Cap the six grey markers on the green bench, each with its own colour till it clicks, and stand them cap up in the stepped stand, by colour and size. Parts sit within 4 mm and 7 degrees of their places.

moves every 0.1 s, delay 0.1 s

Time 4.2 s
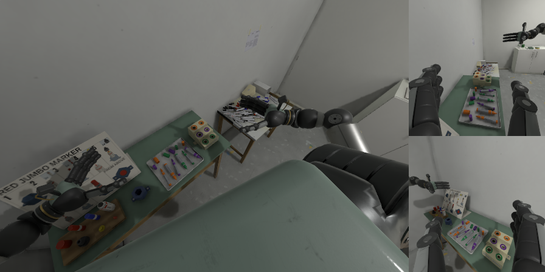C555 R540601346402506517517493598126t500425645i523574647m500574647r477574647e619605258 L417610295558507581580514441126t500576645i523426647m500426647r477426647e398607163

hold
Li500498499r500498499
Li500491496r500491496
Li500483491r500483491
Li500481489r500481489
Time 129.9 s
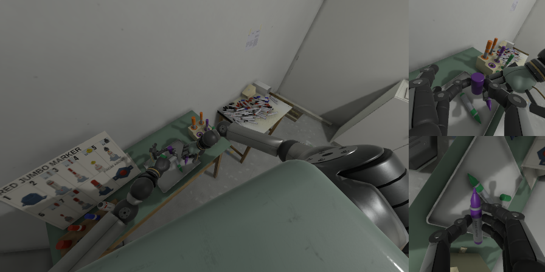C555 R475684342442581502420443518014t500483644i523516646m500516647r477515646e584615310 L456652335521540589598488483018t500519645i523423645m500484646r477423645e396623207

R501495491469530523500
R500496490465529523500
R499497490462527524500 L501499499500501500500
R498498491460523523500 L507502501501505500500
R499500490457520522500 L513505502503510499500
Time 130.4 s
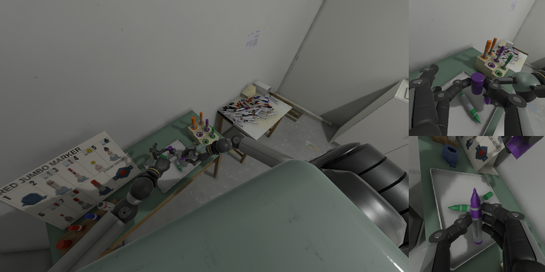C555 R475681337413549499474456586014t500483644i523516646m500516647r477515646e591622292 L457652335522540589597489481018t500519645i523423645m500484646r477423645e395623207

R499501492459515520500 L521510503504514499500
R499503494463511519500 L525514504504516499500t500485494i500499500m500522490r500499500
R499504496474506513500 L519514502503513499500t500487495m500520492
R500505498485502507500 L511513499502508499500t500484493m500524489
R500502498494501503500 L505508498t500485494i500501501m500522490r500501500
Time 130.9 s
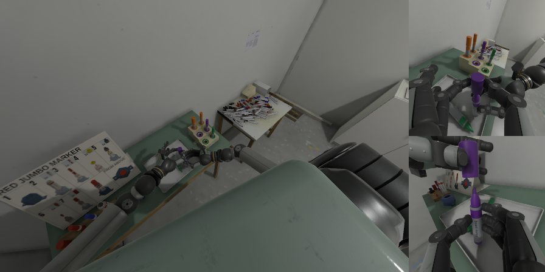C555 R474682334402518497500515599014t500483644i523516646m500516647r477515646e583629283 L467658337543534583590489458018t500519645i523422645m500484646r477422645e395622212

Lt500487495m500520492
Li500501500
hold
hold
hold
hold
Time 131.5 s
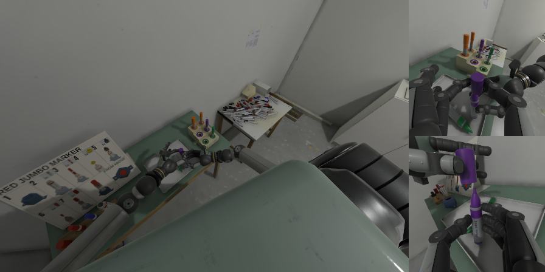C555 R474682334401516497500518598014t500483644i523516646m500516647r477515646e582629283 L468660337545534583589489457018t500519644i523423645m500484647r477423645e395623213

R500499499i500483493 L499499499
hold
hold
hold
Re502497505
Re508493510
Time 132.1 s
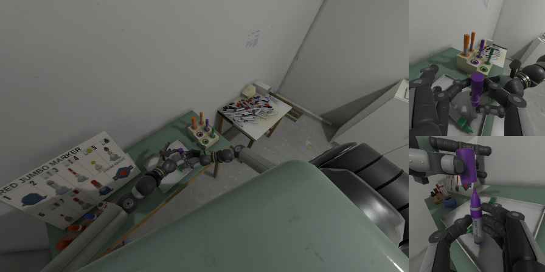C555 R474682334401516497500518598014t500483644i523516646m500516647r477515646e582629283 L468660337545534583589489457018t500519644i523423645m500484647r477423645e395623213

R500499500e512491514
Re512490515
Re511490515
Re510490514
Re508491513
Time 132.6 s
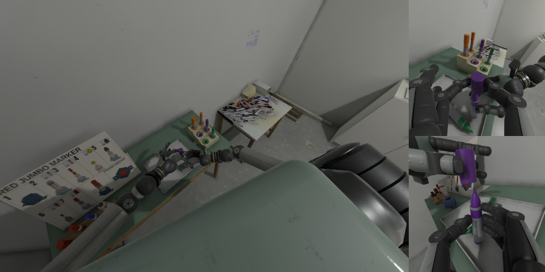C555 R474683334401516497500518598014t500483644i523516646m500516647r477515646e588625290 L468660337544534583589489457018t500519644i523423645m500484647r477423645e395622213

Rt500526487
hold
hold
R500501498 L500504501499501501500
R501504498 L501508503498501502500
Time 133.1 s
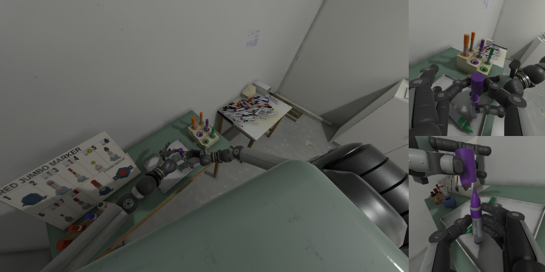C555 R474683334401516497500518598014t500483644i523516646m500516646r477515646e590622293 L468660337545534583589489456018t500519644i523423645m500484647r477423645e395623213

R501504498 L501506503
R500502499 L501503502
L501502500
L501503498
L500505497
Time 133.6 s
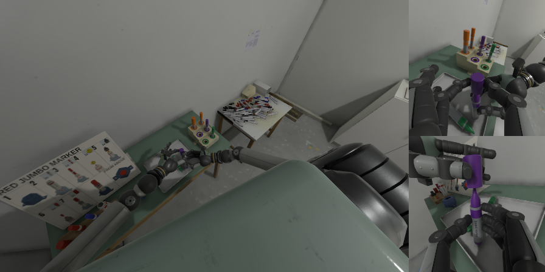C555 R474684334401516497500518598014t500483644i523516646m500516646r477515646e589623293 L468663338545536582589490456018t500519644i523423645m500484647r477423645e396623215

L500507497
L500510497e501500502
L501512497
L500508498
hold
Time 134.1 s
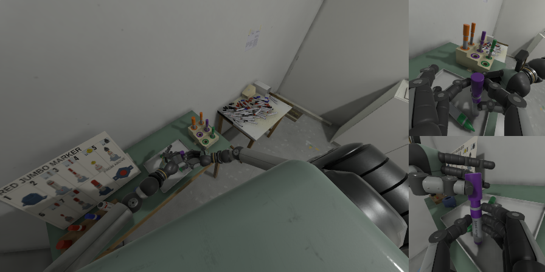C555 R474684334401516497500518598014t500483644i523516646m500516646r477514646e589623293 L469668337545536582589489456018t500519644i523423645m500484647r477423645e397624215

L500499499
hold
L500500499
L500503498
L501505498
L501506498
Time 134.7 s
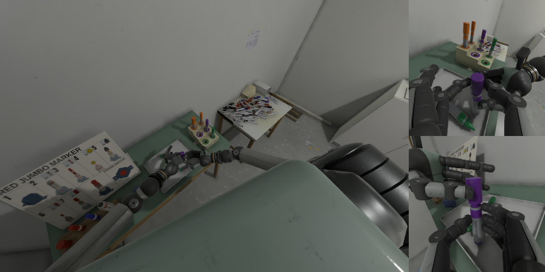C555 R474684334401516497500518598014t500483644i523516646m500516646r477514646e589623293 L469670337545536582589490456018t500519644i523423645m500484647r477423645e397624215

L501506498
L501508497
L500511496t500486495i500499500m500523490r500499500
L500513495499500501500t500483493m500527487
L500514495t500481491m500530484
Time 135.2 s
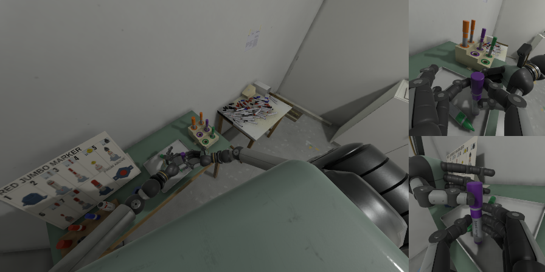C555 R474684335401516497500517598014t500483644i523516646m500516646r477515646e589623293 L469672337545535582589490456018t500519644i523422645m500484646r477423645e399625215

L500514496t500478490m500534481
L500504499t500476489m500537478
Lt500474487m500541474
hold
hold
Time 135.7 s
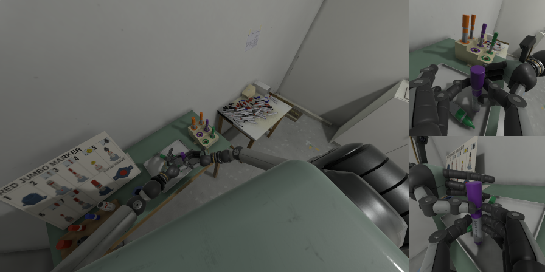C555 R474684334401516497500518598014t500483644i523516646m500515646r477514646e589623293 L469675336544536582589490456017t500518644i523422645m500484646r477422645e400626214

L499503498
L499506498
L500507498
L500505498
hold
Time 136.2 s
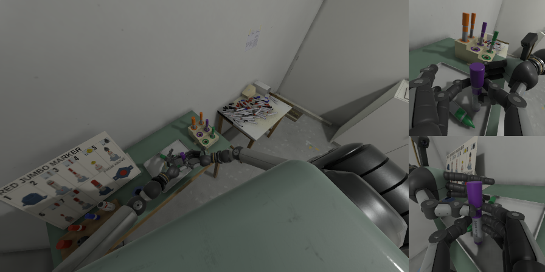C555 R474684334401516497500517598014t500483644i523516646m500515646r477514646e589623293 L469677336544536582589490456014t500517643i523422645m500486646r477422645e400626214

hold
L500505498
L500508497
L500509497
L500509496
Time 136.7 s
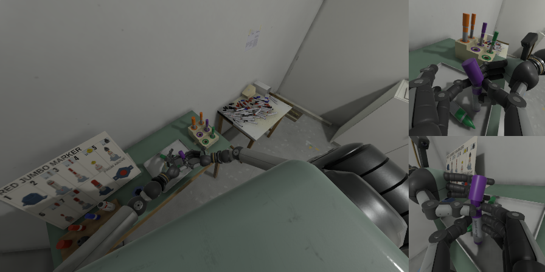C555 R474684334401516498500518598014t500483644i523516646m500515646r477514646e589623293 L469677336544535582589490456014t500517643i523422645m500485646r477422645e401626215

hold
L500509497
hold
hold
L500512496
L500514495
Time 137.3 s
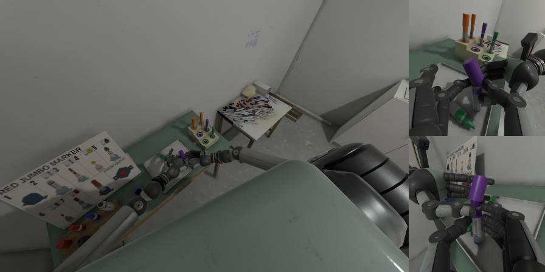C555 R474684335401516498500518598014t500483644i523516646m500515646r477514646e589623293 L469677336544535583589490456014t500517643i523422645m500485646r477422645e401626215

L500515495
L500516495
hold
hold
L500518493
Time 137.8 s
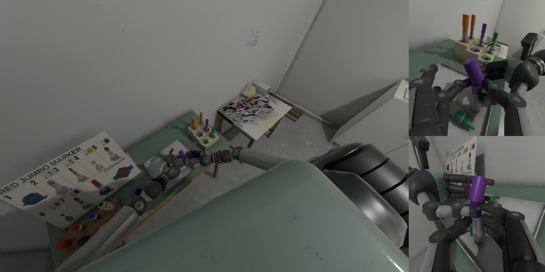C555 R474684335401516498501518598014t500483644i523516646m500515646r477514646e589623294 L469677337545534583589490456014t500518643i523422645m500485646r477422645e401627215

L500520493
L500521492
Rt500526488i500483493r500485493 L500522492
hold
hold
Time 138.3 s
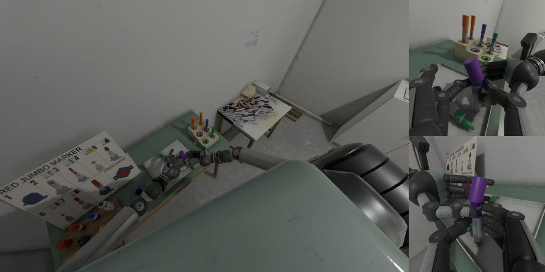C555 R474684335401516498501518598014t500483645i523516646m500515646r477514646e589623294 L469677337545533583589490456014t500517643i523422645m500485646r477422645e402627215

L498509496e495498502
L498496498
L498483502
L498473504
L499469504t500475488m500537476
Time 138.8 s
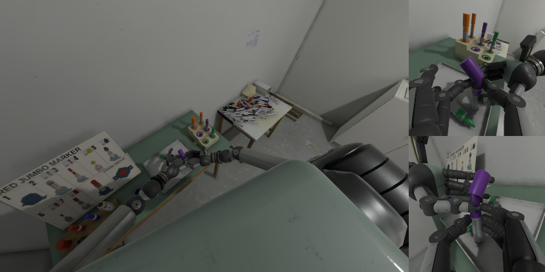C555 R473683334401515497500517598014t500482645i523514645m500515646r477514646e589623292 L469674336544538581589490456010t500516643i523422645m500488645r477422645e399625214

Rt500529484i500486495r500486494 L499470504
L499472505
Rt500514492m500493498r500496499 L500491498
Rt500509495i500495499r500500501 L499501499
Rt500506497i500498500m500492498r500502502 L499509497
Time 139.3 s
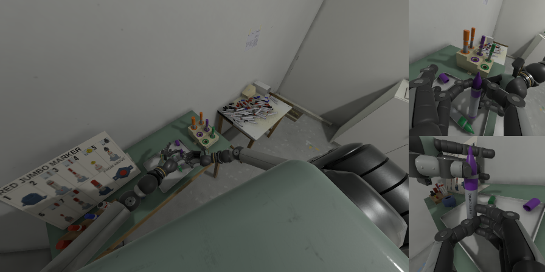C555 R474684334401516498500518598000t500499638i523505642m500511644r477501641e589623293 L468663338544536582589490456010t500515643i523422645m500488645r477422645e396623215

Rt500503499i500499500m500493498r500504502 L500511496
Rt500501500i500501500m500494498r500504502 L501507497e499499502
Rt500489506i500506503m500500502r500509505 Le499499503
Ri500506503
Ri500505503 L500501499
